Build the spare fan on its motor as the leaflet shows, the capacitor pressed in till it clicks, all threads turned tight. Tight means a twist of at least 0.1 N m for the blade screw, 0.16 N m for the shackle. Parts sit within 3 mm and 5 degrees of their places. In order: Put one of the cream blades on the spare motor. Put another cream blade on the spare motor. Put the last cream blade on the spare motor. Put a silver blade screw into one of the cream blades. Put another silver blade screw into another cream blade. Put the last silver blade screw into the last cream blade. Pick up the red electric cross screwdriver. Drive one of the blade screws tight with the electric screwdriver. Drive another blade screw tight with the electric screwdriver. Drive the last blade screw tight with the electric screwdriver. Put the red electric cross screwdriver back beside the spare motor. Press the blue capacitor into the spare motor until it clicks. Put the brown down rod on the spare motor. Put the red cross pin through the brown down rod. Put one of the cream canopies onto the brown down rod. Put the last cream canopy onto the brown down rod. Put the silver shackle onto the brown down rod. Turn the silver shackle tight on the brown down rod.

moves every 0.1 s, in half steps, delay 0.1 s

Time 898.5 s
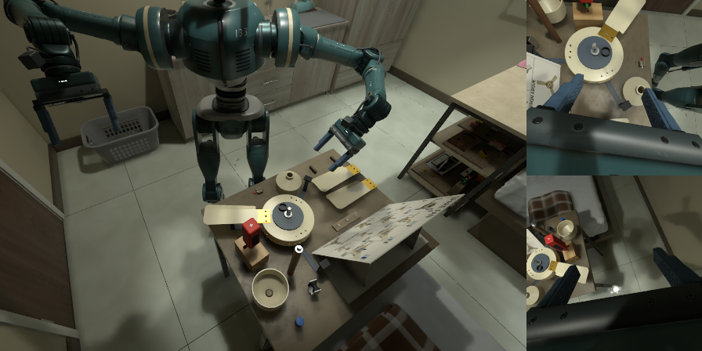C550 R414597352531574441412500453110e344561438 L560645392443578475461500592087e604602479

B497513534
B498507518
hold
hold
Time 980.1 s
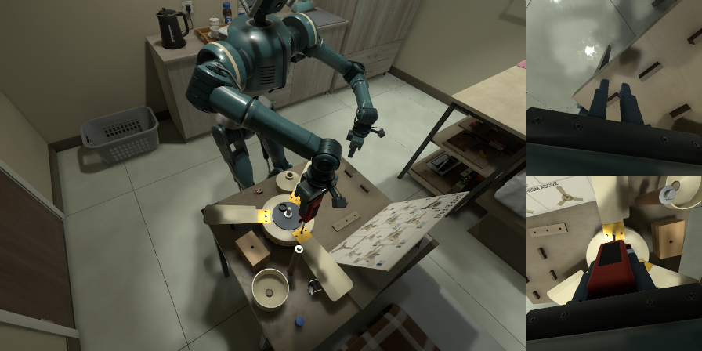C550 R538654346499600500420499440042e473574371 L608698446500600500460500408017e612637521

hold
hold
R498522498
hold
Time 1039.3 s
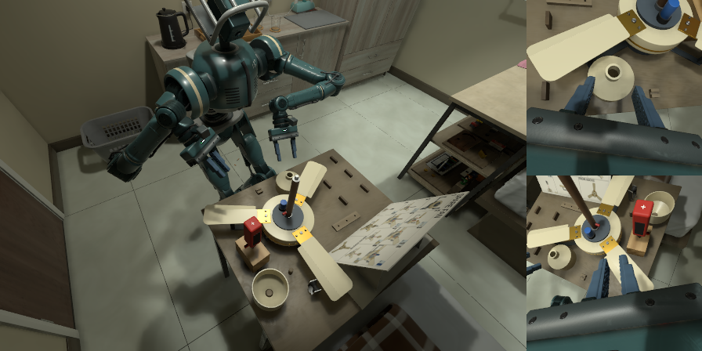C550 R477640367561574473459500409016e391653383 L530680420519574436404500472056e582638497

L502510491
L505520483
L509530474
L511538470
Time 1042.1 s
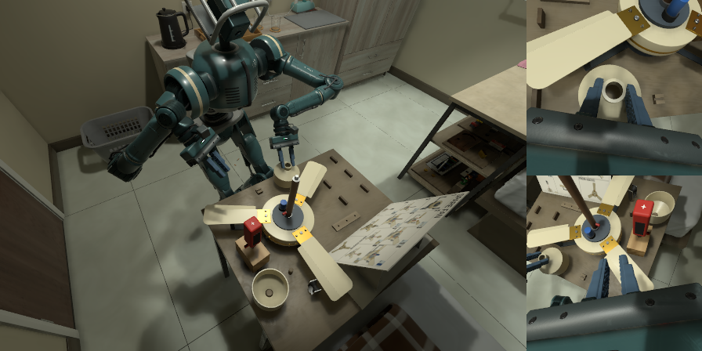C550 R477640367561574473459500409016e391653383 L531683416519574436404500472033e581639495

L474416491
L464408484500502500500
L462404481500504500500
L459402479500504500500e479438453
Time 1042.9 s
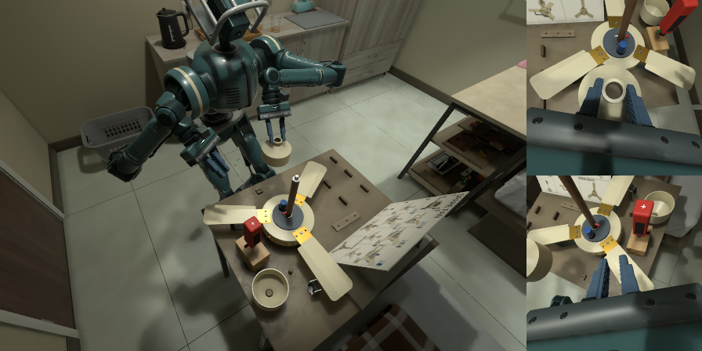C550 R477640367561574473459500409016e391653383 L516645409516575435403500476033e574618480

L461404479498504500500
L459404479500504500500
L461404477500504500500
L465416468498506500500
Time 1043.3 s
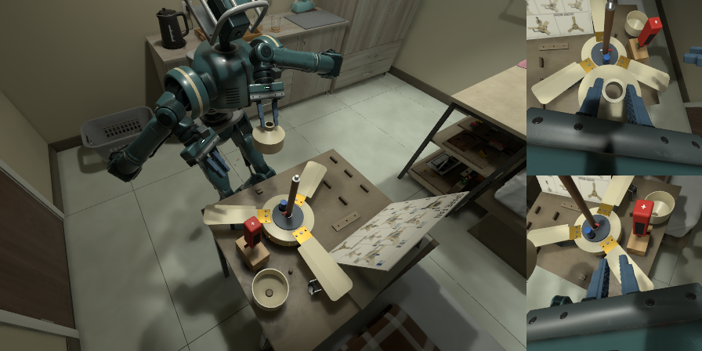C550 R477640367561574473459500409016e391653383 L508624404514575435402500479033e566606473

L469432453498508500500
L477456431500512500500
L488478413500516498500
L500492402498518500500
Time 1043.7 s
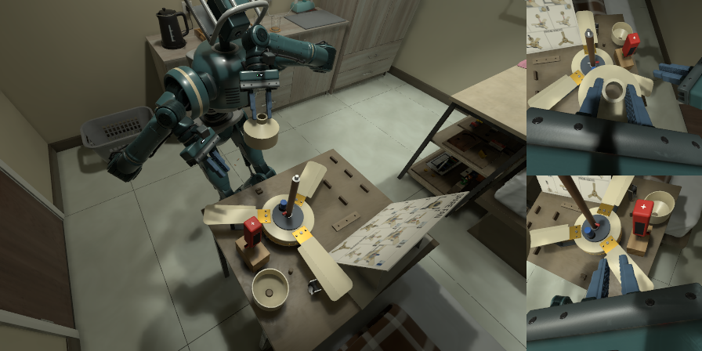C550 R477640367561574473459500409016e391653383 L502611392509575434401500487033e556598467

L513498406498516500500
L535498418498514500500
L556496428498512500500
L572496440498510500500
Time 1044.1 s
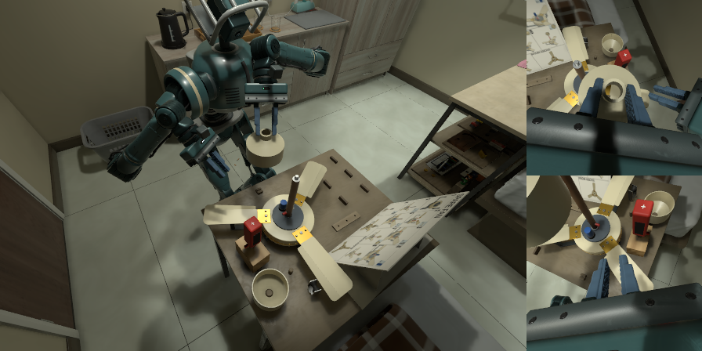C550 R477640367561574473459500409016e391653383 L508610372501575433400500499033e550600462

L577498447498508500500
L576502451500508498500
L565514457500506498500
L545538471500504500500
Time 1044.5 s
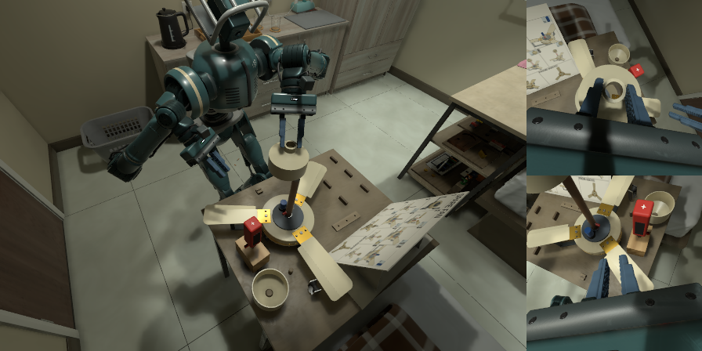C550 R477640367561574473459500409016e391653383 L524611361497575433400500505033e550602461

L526560485
L513572493
L504576497
L500562500
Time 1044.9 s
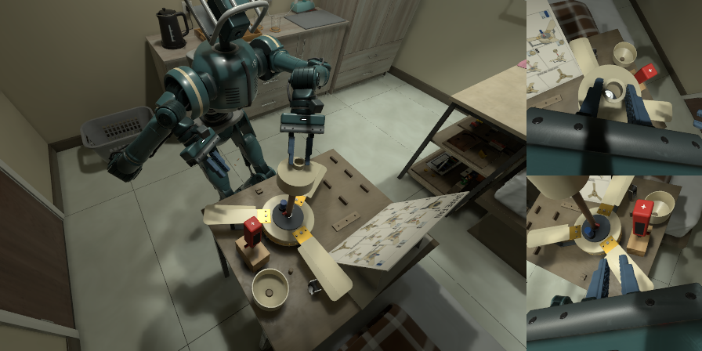C550 R477640367561574473459500409016e391653383 L527623359496574433400500506033e553608461

L500544500500502500500
L500522502
hold
L500500500
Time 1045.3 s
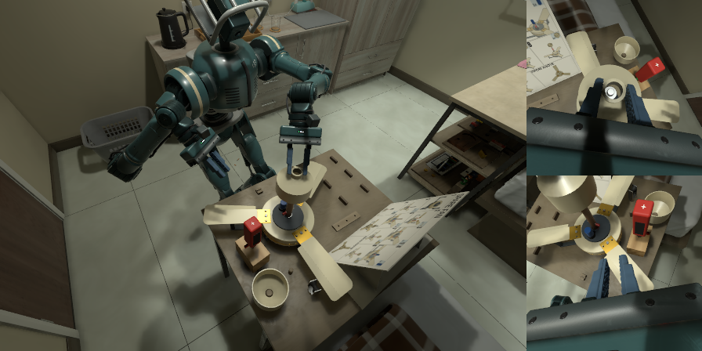C550 R477640367561574473459500409016e391653383 L527631359496574433400500507033e556614462

hold
hold
L500500500
L502502500
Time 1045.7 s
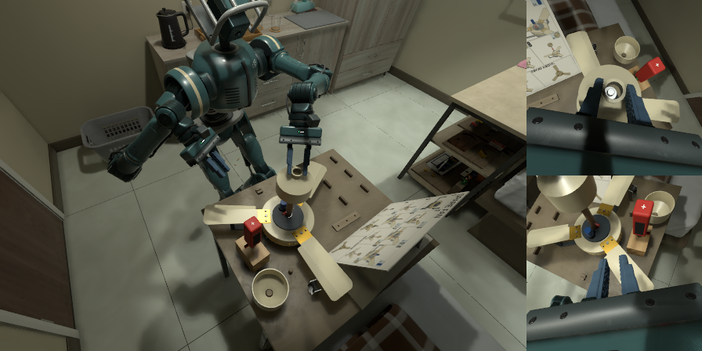C550 R477640367561574473459500409016e391653383 L527631359496574433400500507033e556614462

L502506500
L504508499500500498500
L502508500
L500508500
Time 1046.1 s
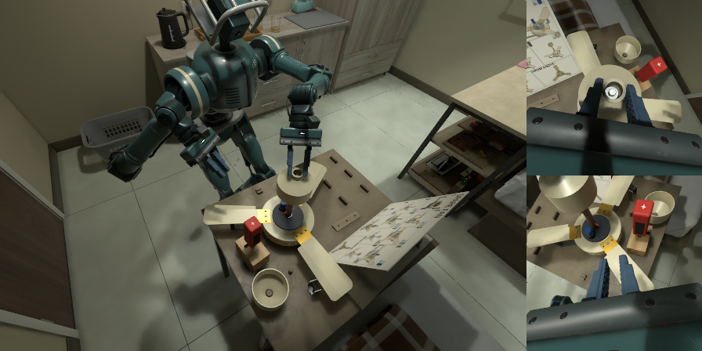C550 R477640367561574473459500409016e391653383 L528633359496574433400501507033e556615462

L500510500
L500510500
L500510500
L500508500
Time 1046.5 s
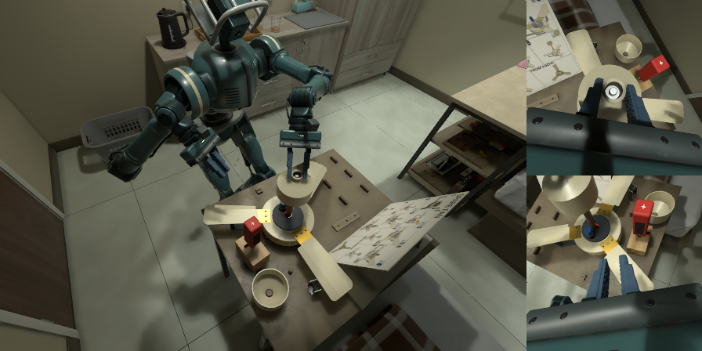C550 R477640367561574473459500409016e391653383 L528635359496574433400501507033e556616462

L500506500
L500504500
hold
hold
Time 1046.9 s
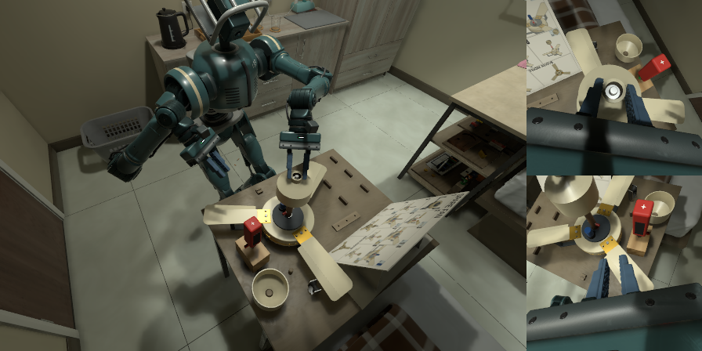C550 R477640367561574473459500409016e391653383 L528636359496574433400501507033e557617462

hold
L500514500
L500530500
L502550500
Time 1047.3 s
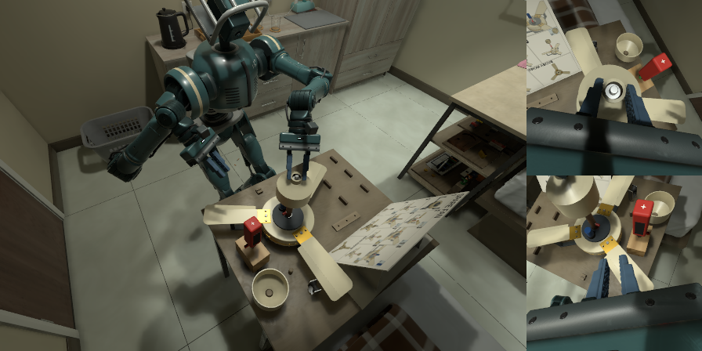C550 R477640367561574473459500409016e391653383 L528638359496574433400501507033e557617462

L502564500
L500574500
L500576500
L500574500
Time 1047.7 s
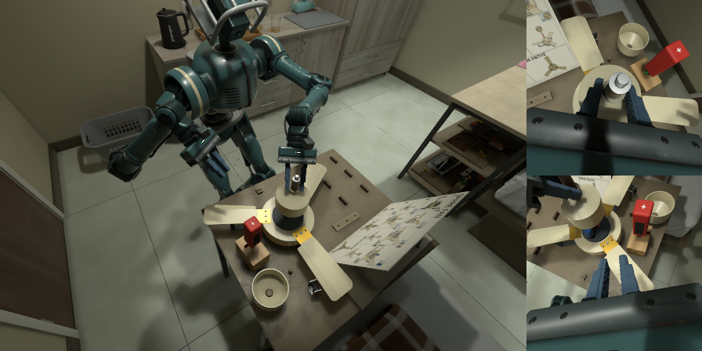C550 R477640367561574473459500409016e391653383 L528654359496574433400501507033e559627464

L500570500
L500556500
L502538500
L502518500
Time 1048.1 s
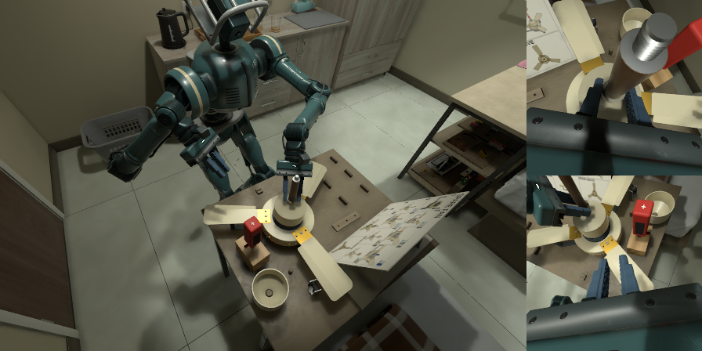C550 R477640367561574473459500409016e391653383 L528666359496574433400501507033e559632464

hold
hold
L500500500
hold
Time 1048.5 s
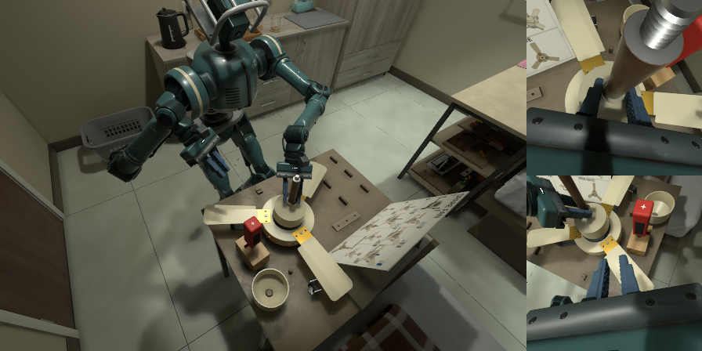C550 R477640367561574473459500409016e391653383 L528667359496574433400501507033e559634465

L500504500
L498506500
L498508500
L498510500
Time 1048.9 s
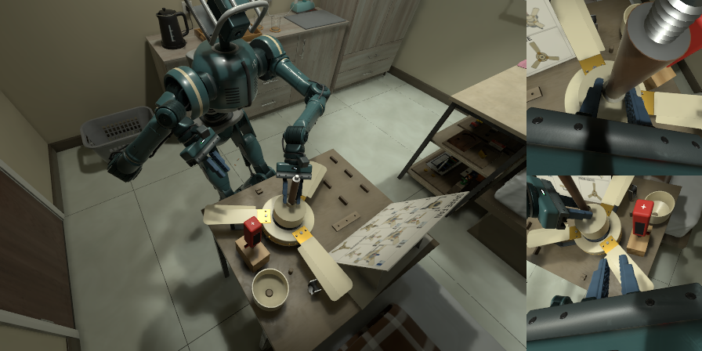C550 R477640367561574473459500409016e391653383 L528668359496574433400501506033e559634465

L498510500
L498510500
L498510500
L500510500
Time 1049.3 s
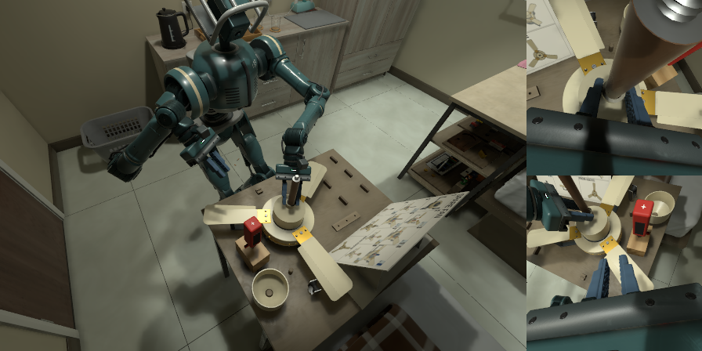C550 R477640367561574473459500409016e391653383 L527670359496574433400501506033e559635465

L500500500
hold
hold
hold
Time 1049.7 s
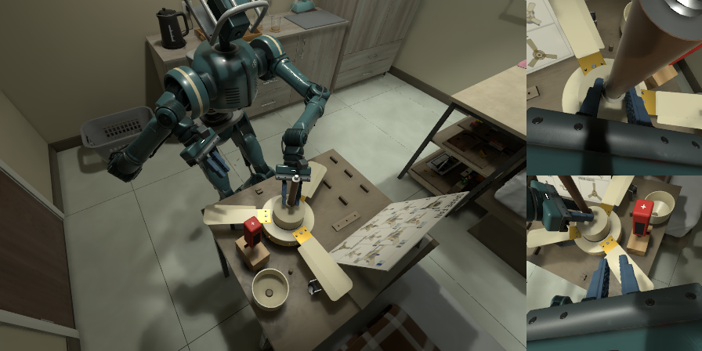C550 R477640367561574473459500409016e391653383 L527670359496574433400501506033e559635465

hold
hold
L500500500500500500515
hold
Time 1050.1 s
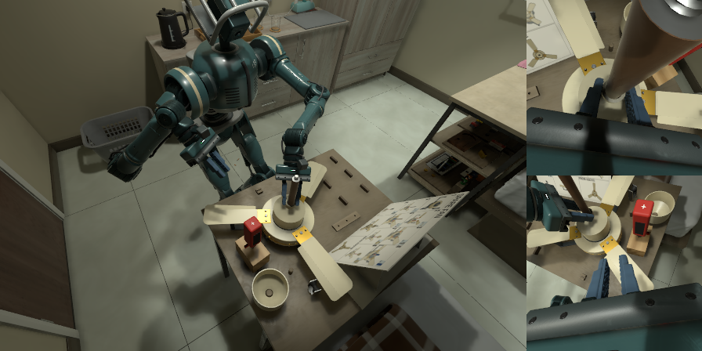C550 R477640367561574473459500409016e391653383 L527670359496574433400501507033e559635465

hold
hold
R500500500500500500510
R502498489500502500500 L501492508
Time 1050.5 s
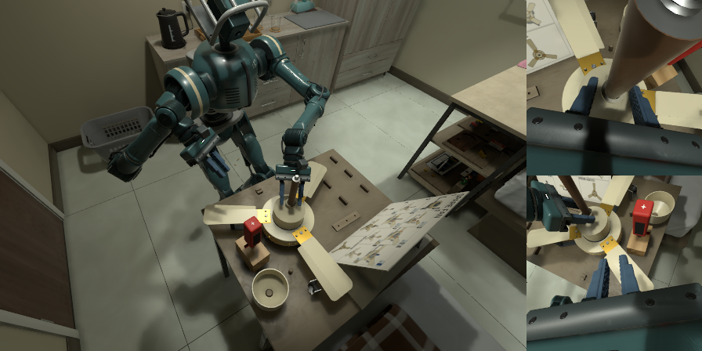C550 R477640367561574473459500409018e391653383 L527670359496574433400501507048e559635465

R507496470500504500500 L501482518
R514492446500508500500 L504468532
R522486425500510500500 L507456548500498500500
R526486410500512502500e505438475 L516456564500496500500
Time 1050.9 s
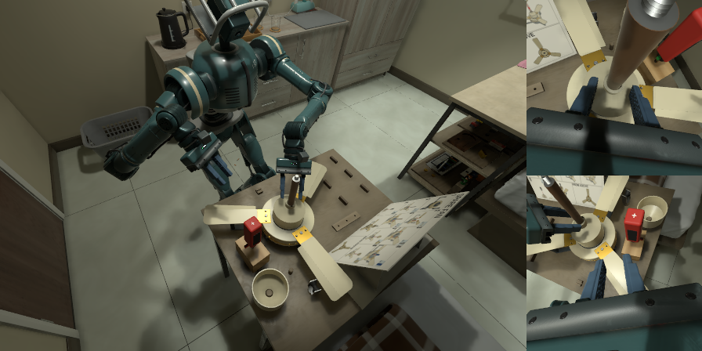C550 R480639356560575470455500411026e391646380 L528664366497574433400501506048e564633469

R526490401500514502500e523456471 L529464576500492500500
R526494399500516500500e545490471 L541476586500490500500
R527496397500516500500e563512470 L546480591500490502500
R528504401500514500500 L548484595502488502500
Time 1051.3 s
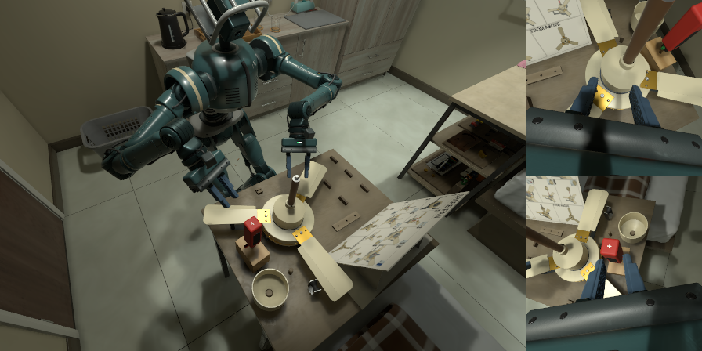C550 R486637334555575465445500416026e400641374 L536657383501574432400501499048e576631483

R527512407500512502500 L550488594502488500500
R523530418500512502500 L550486594500488500500
R520552431500510500500 L548486595500486502500
R518572444500508500500 L548486595502486502500
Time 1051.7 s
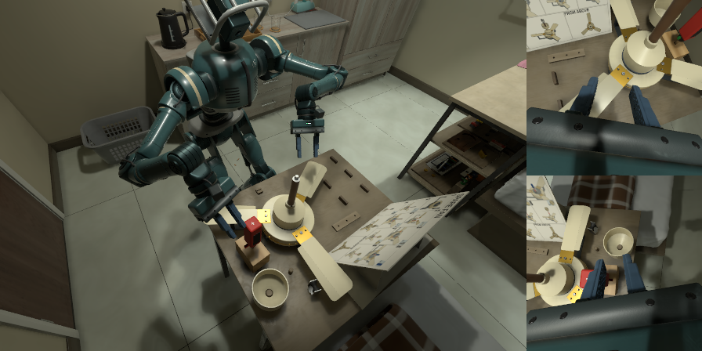C550 R491642318552576461439500421026e409643371 L545654401506574433400501491048e583630496

R515588452500508500500 L548486595502488500500
R513596459498506500500 L551486596502488500500
R511596461498506500500 L551486596500488502500
R511594459500506500500 L550486594500488502500e503486611
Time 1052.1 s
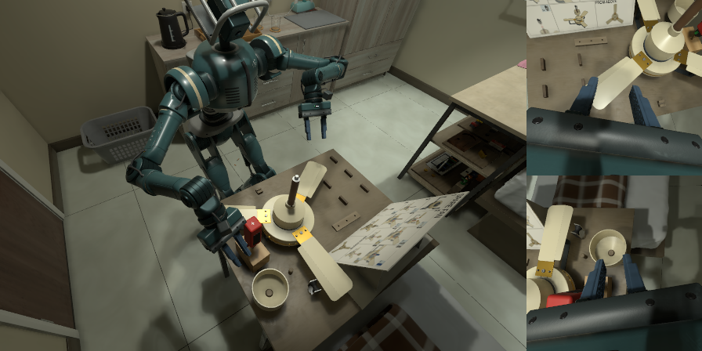C550 R494663307549576458435500424026e412650372 L557650424513574434402500481048e589629523

R513590461500506500500 L550486594502488500500
R510576468 L552484594502488500500
R506556477500504500500 L554484594500486502500
R504532487 L556482591500486502500
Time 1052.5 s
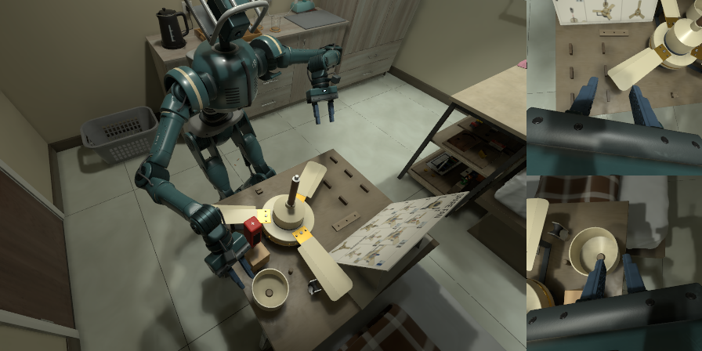C550 R496680300548576457432501426026e416656373 L569647445519574435404500472048e585626548

L557482589500488500500
L557482589500488500500
L554484592500488500500
L546486593502488500500
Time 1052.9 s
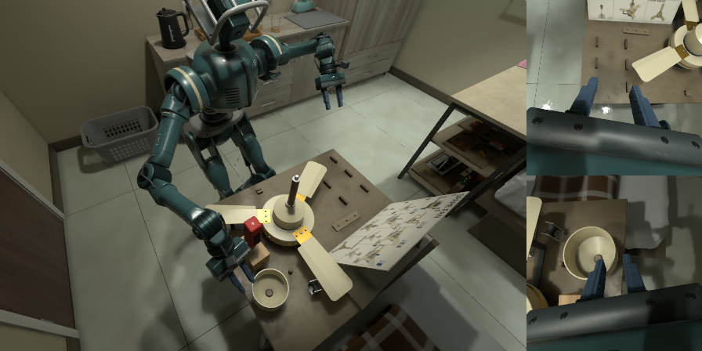C550 R496681299548576457432501427026e417656373 L580643462525574437407500464048e577624566

L538488593502490500500
L529492580500490502500
L520494561500492502500
L511498535500496500500e468502526
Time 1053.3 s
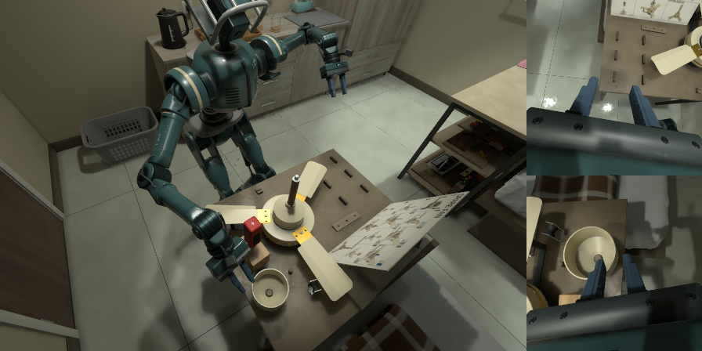C550 R496681299548576457432501427026e417656373 L587641480529574439410500457048e561620584

hold
hold
R500502500
R503508495 L500500500
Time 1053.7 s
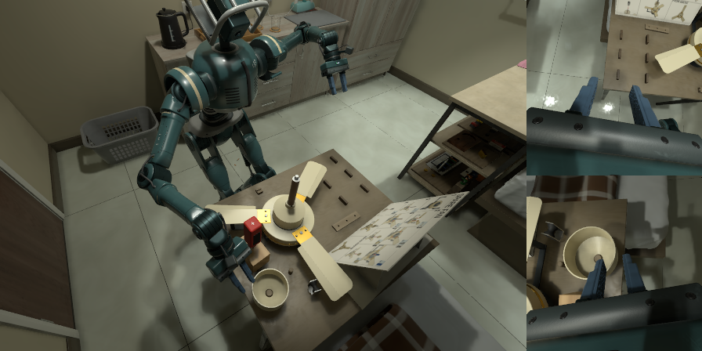C550 R496681299548576457432501427026e417656373 L588641483530574440410500456048e557620588

R508516490500500502500
R517526485
R521536480
R524540477
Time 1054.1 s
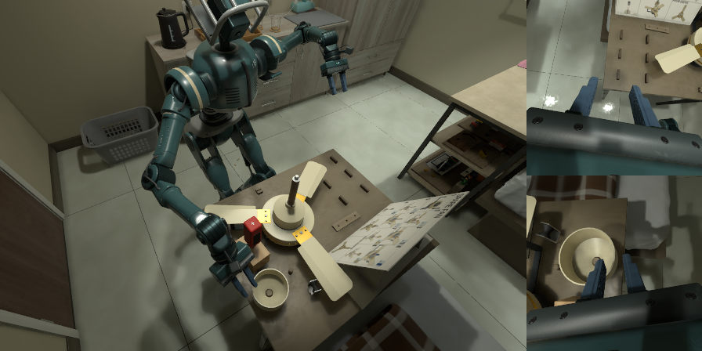C550 R499685297547577457432500427026e420657373 L588641483530574440410500456048e557620588

R522540477
R519534482498500500500
R516526487
R512516490
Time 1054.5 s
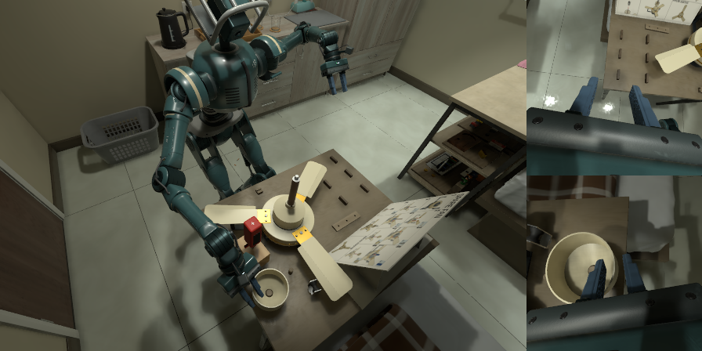C550 R503694293547577456432500427026e428658373 L588641483530574440410500456048e557620588

R507510493
hold
hold
R498500500500500500474
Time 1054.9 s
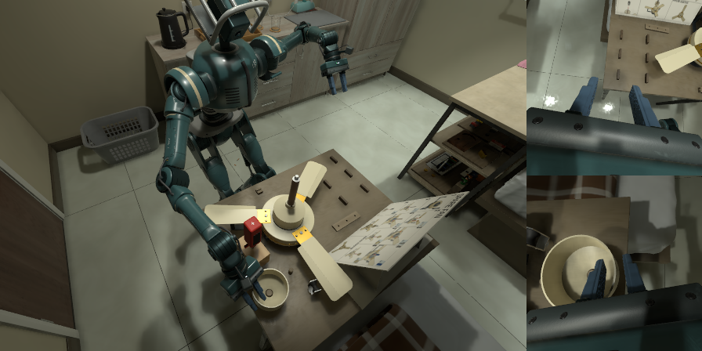C550 R505695291547577456432500427026e431658373 L588641483530574440410500456048e557620588

hold
R500500500
hold
hold
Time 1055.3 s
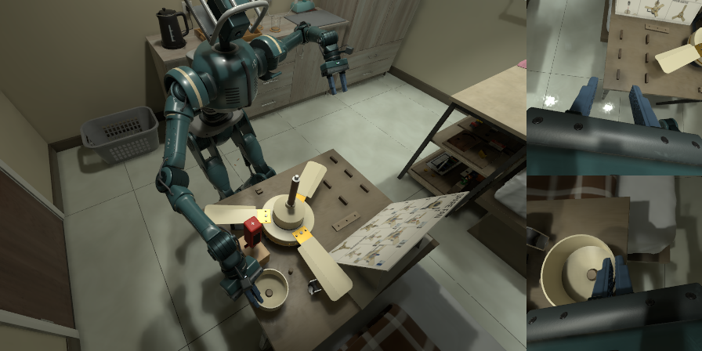C550 R505695291547577456432500427004e431658373 L588641483530574440410500456048e557620588

hold
hold
hold
R500486500
